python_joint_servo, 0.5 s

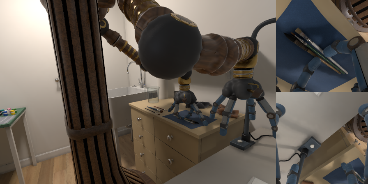R joints -64 -56 70 124 51 -95 -77, 369 -525 247, 0 0 -100, 0 100 0, 195, tips 0 -110 179, 109 0 179, 0 109 179, -110 0 179. L joints 1 51 -98 92 51 -85 93, 416 -209 159, 0 0 -100, -100 5 0, 16, tips 0 18 163, 146 0 158, 0 -18 163, -144 0 160. Torso joints 462. Base. Camera -218 -781 494, 48 86 -18, 86 -50 -7
right.servo_j([-1.116, -0.972, 1.219, 2.170, 0.891, -1.654, -1.346])
right.gripper.move(0.195)
right.move_thumb(0.000, -0.110, 0.179)
right.move_index(0.109, 0.000, 0.179)
right.move_middle(0.000, 0.109, 0.179)
right.move_ring(-0.110, 0.000, 0.179)
left.servo_j([0.014, 0.890, -1.704, 1.612, 0.883, -1.489, 1.622])
left.gripper.move(0.016)
left.move_thumb(0.000, 0.018, 0.163)
left.move_index(0.146, 0.000, 0.158)
left.move_middle(0.000, -0.018, 0.163)
left.move_ring(-0.144, 0.000, 0.160)
torso.move(0.462)
base.move(0.000, 0.000, 0.000)

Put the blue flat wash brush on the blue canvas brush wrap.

left.servo_j([0.029, 0.900, -1.693, 1.655, 0.892, -1.523, 1.633])
left.gripper.move(0.026)
left.move_thumb(0.000, 0.023, 0.163)
left.move_middle(0.000, -0.023, 0.163)
left.move_ring(-0.146, 0.000, 0.157)
